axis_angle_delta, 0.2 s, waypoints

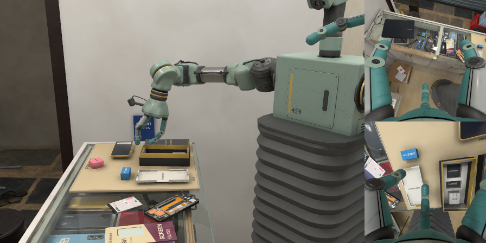R 414 -417 125, 23 -9 -97, -96 -21 -21, 99, tips 0 -52 147, 98 56 127, -7 4 147. L 475 297 471, 68 -34 -65, -4 -90 43, 142, tips 0 82 147, 71 -41 147, -71 -41 147. Base. Camera 1065 596 552, -59 -75 -29, -78 62 0

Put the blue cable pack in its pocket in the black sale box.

right position: 1.6 -0.2 -0.2; rotation: -0.29 0.02 0.96 37.4; gripper: 9.9; thumb: 0.0 0.0 0.0; index: 0.0 0.1 0.0; middle: 0.0 0.0 0.0
left position: 0.1 0.0 0.0; rotation: -0.21 -0.98 0.00 0.1
base: 0.0 0.0 0.0
